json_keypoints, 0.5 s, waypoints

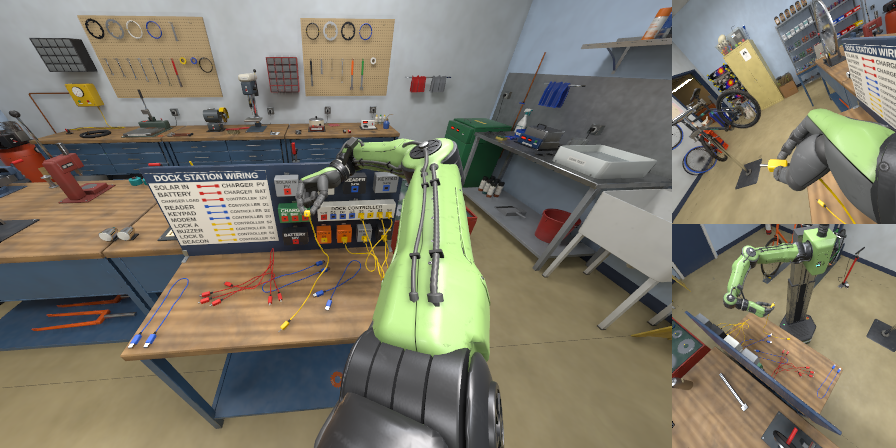R 395 -456 414, -34 82 -47, 93 35 -7, 1, tips 15 36 123, 18 59 125, 6 45 63, -10 44 56. Base. Head -60 36. Camera 94 -76 714, 41 -70 -58, -86 -50 0
{"arm": {"points": [435.9, -553.5, 470.6, 385.7, -459.3, 414.9, 405.2, -452.0, 413.5], "thumb": [15.1, 35.9, 123.4], "index": [18.1, 58.7, 125.4], "middle": [6.0, 44.7, 62.5], "ring": [-10.1, 43.7, 55.8]}, "base": [0.0, 0.0, 0.000], "head": [-1.044, 0.620]}

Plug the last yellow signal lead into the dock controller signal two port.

{"arm": {"points": [456.8, -586.0, 409.6, 451.2, -482.4, 348.4, 471.1, -483.4, 348.1], "thumb": [21.1, 63.9, 110.4], "index": [21.1, 31.7, 111.4], "middle": [6.8, 44.9, 62.0], "ring": [-10.0, 42.8, 55.6]}, "base": [0.0, 0.0, -0.001]}
